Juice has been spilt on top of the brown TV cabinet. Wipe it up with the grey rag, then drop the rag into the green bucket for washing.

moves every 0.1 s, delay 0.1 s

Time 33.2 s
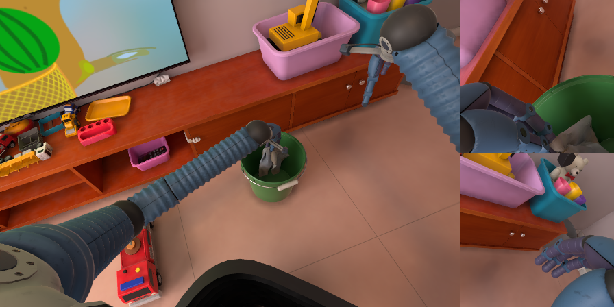C554 R581622386500600500544500590116t515473639i523611642m506611642r489612637e626621266 L518709403502600503455504411000t513467644i524457643m506454643r490458638e406654308

Lt503485500i499499499m501493500r499481505
Lt501526503i503463504m500458503r499456506
Lt502558495i503440500m499445500r500436499
Lt502560493i500446499m498447497
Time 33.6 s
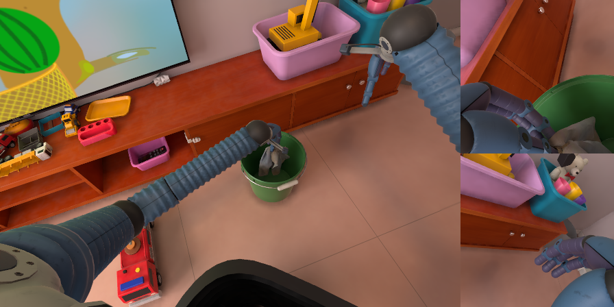C554 R581622386500600500544500590116t515473639i523611642m506611642r489612637e626621266 L518709403502600503455504411028t514475648i526435647m507428647r489426644e406654308

Lt501536492i496467495m499472495
Lt500513495r500493497
Lt499505498m500498499
hold
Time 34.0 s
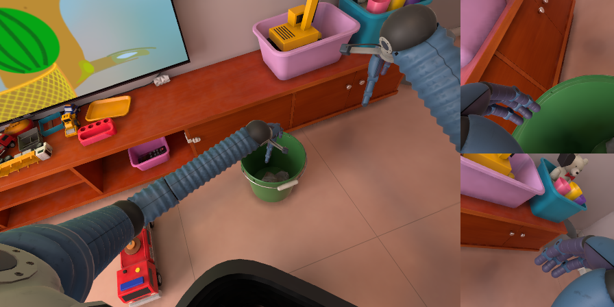C554 R581622386500600500544500590116t515473639i523611642m506611642r489612637e626621266 L518709403502600504455504411116t516525639i523390643m506389642r489389638e406654308

hold
hold
hold
hold
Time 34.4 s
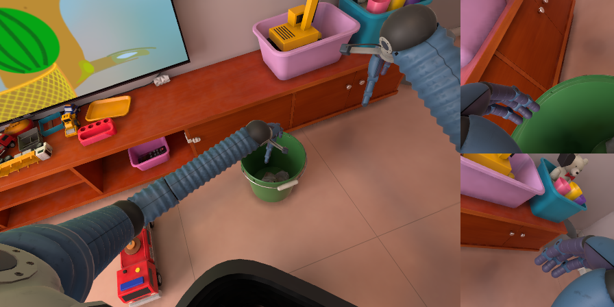C554 R581622386500600500544500590116t515473639i523611642m506611642r489612637e626621266 L518709403502600503455504411116t515527639i523389642m506389642r489389637e406654308

hold
hold
hold
hold
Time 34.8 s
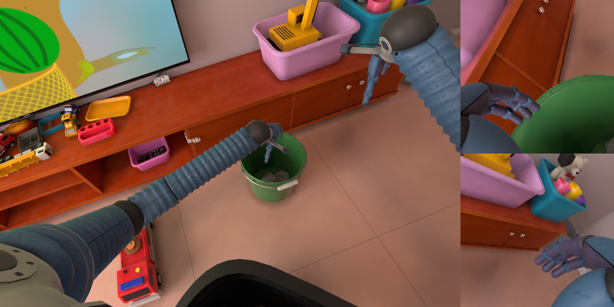C554 R581622386500600500544500590116t515473639i523611642m506611642r489612637e626621266 L518709403502600503455504411116t515527639i523389642m506389642r489389637e406654308

L500494500
L500490500
L500483500
L500476499
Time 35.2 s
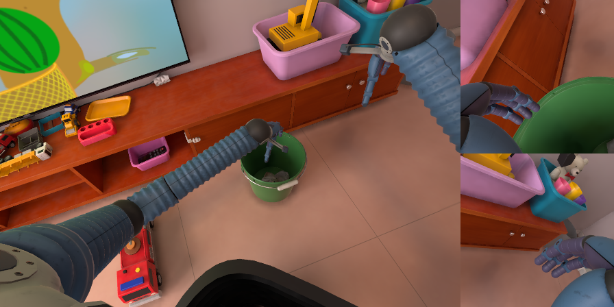C554 R581622386500600500544500590116t515473639i523611642m506611642r489612637e626621266 L518706403502600504455504411116t515527639i523389642m506389642r489389637e405653309

L499468497
L498464494
L496461491
L495460488e490493505
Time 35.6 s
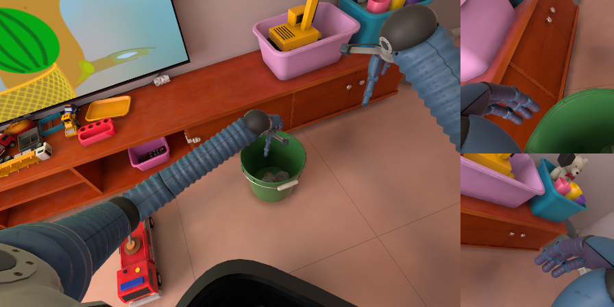C554 R581622385500600500544500590116t515473639i523611642m506611642r489612637e626621266 L517693401502600504455504411116t515527639i523389642m506389642r489389637e403651310

L492461484e487493503
L491464480500500500500e486494500
L490469477e486496498
L489472477e486496497
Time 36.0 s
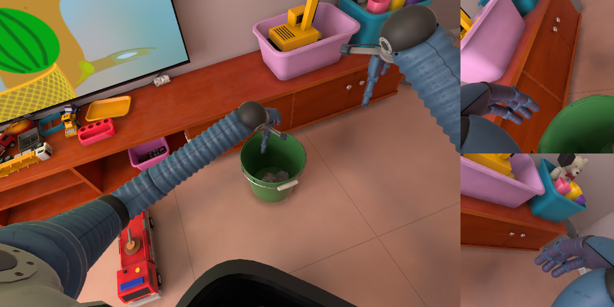C554 R581622386500600500544500590116t515473639i523611642m506611642r489612637e626621266 L514678394502600504455505411116t515527639i523389642m506389642r489389637e397649311

L490478479e488497497
L492482484
L495488488
L497492492
